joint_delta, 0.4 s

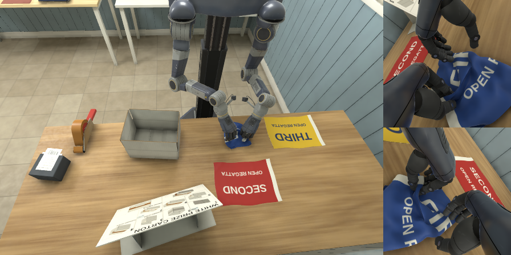R joints 10 16 -51 94 8 -67 8, 438 38 840, -1 0 -100, 82 58 -1, 41, tips 15 19 124, 21 75 125, 4 75 125, -12 75 122, -28 77 109. L joints 60 1 -59 100 26 -73 -43, 433 136 819, 0 0 -100, -76 65 0, 1, tips 15 -36 125, 21 -51 126, 4 -51 126, -13 -47 122, -28 -49 109. Torso joints 630. Base. Camera 973 -227 1745, -54 6 -84, 5 100 3

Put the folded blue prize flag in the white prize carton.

R500497500490497512499500t500500500i500499500m500500500r500500500l500500500 L500501500499500501502499t501482494i499510496m500505498r500500500l500499500 B500500500
